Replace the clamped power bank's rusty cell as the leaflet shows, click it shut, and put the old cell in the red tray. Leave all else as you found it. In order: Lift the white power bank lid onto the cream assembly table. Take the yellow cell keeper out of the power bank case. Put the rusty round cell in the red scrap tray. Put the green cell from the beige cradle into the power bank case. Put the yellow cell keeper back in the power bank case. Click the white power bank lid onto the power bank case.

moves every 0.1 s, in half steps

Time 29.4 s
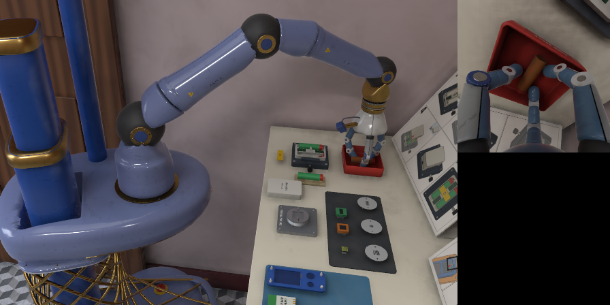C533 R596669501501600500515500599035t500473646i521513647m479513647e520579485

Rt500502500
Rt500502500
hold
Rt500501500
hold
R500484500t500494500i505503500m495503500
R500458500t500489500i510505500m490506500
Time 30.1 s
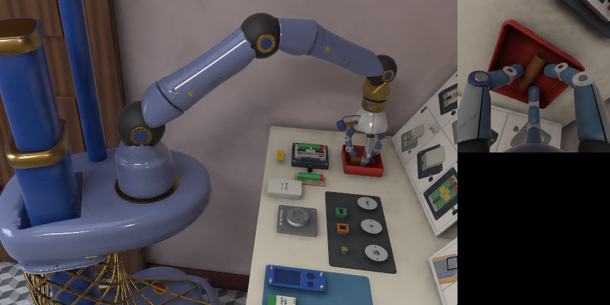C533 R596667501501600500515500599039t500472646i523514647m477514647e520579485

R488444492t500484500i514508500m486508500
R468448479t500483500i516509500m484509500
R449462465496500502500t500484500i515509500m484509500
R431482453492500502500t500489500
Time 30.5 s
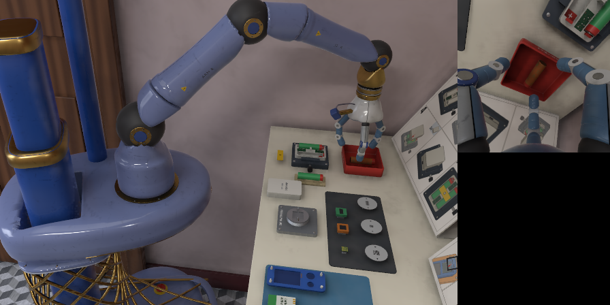C533 R588658496501600498515502599080t500451647i541524647m459524647e513570482

R421496446488500504500
R417500446484498504500
R417500446482498504500
R419500446480500504500i501500500
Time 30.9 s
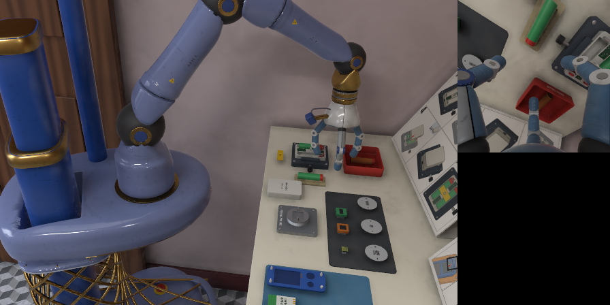C533 R573657486500599489514511598087t500448647i544526647m455526647e501559480

R425500450482500506500
R437500459484500506500
R449504467488500504500
R463508475490500502500
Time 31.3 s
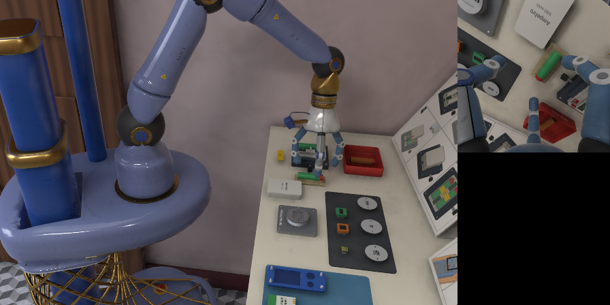C533 R558658476498597478514522596088t500448647i545526647m455526647e491554480

R478506486
hold
hold
hold
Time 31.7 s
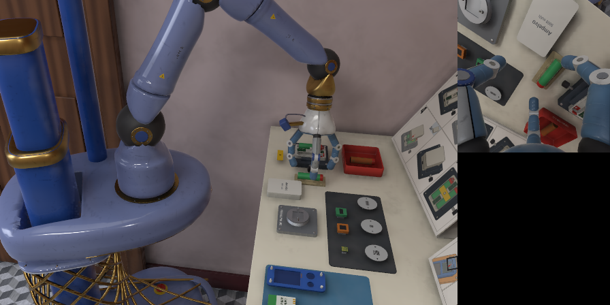C533 R556658474497597476514524596088t500448647i545526647m455526647e490553480

R500514500
R500528502500502502500
R500534502
R502530502
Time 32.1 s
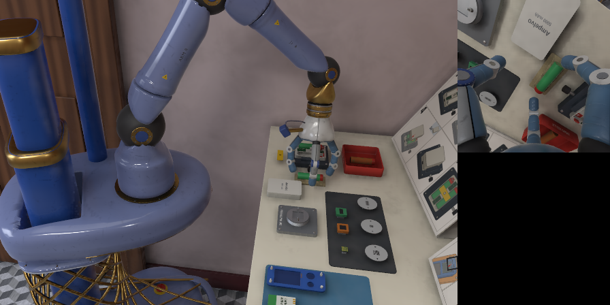C533 R556664475496597476514524596088t500448647i545526647m455526647e493554480

R500520500500500502500
R500512500
hold
hold
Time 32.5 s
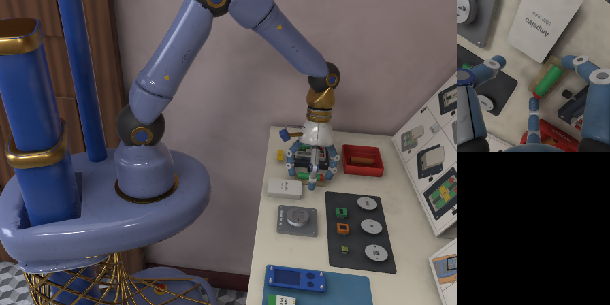C533 R556666475495597476514525596088t500448647i545526647m455526647e495556481

hold
Ri491495500m509494500
hold
hold
Ri495498499m505498499
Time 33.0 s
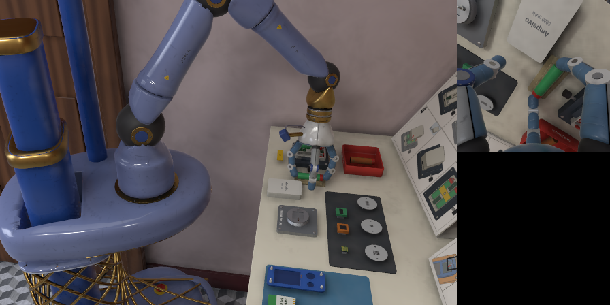C533 R556666475495597476514525596078t500448647i539522647m461522647e495556481

Ri493497499m508497499
Ri491496498m510497498
Ri489496498m512497498
Ri488497498m512498498
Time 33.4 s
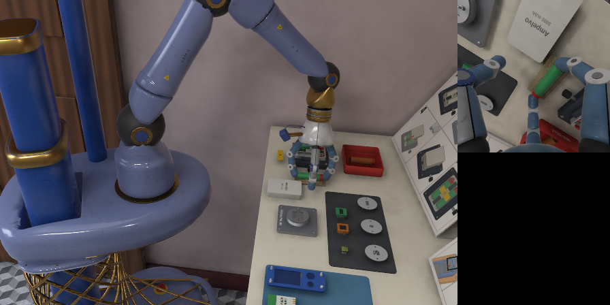C533 R556666475495597476514525596077t500448647i538520647m462521647e495556481

Ri488499498m513499498
Ri487500498m513500498
hold
hold
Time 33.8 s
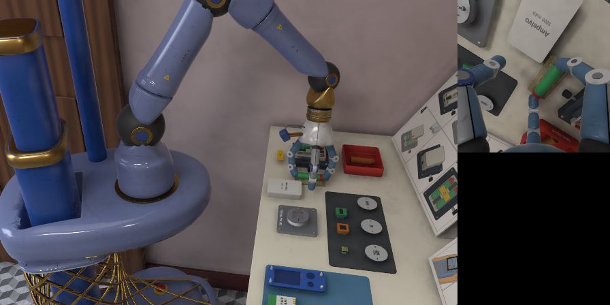C533 R556666475495597476514525596077t500448647i538521647m462522647e495556481

R500492500
R500482500
R500468504
R502456514
